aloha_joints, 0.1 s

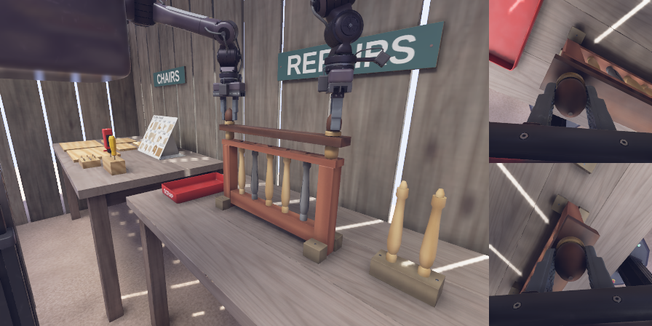R joints 118 39 -131 89 -67 21 16, 539 -271 353, 0 0 -100, -86 -51 0, 34. L joints 107 23 -117 78 -73 20 -18, 568 149 352, 0 0 -100, 31 -95 0, 34. Torso joints 828. Base. Camera -39 -539 406, 68 69 -25, 71 -71 0
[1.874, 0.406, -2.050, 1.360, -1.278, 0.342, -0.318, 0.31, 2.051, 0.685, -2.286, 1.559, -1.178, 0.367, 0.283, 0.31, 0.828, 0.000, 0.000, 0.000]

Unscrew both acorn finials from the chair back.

[1.867, 0.409, -2.038, 1.356, -1.288, 0.335, 0.155, 0.00, 2.049, 0.690, -2.280, 1.566, -1.182, 0.361, -0.195, 0.00, 0.828, 0.000, 0.000, 0.000]
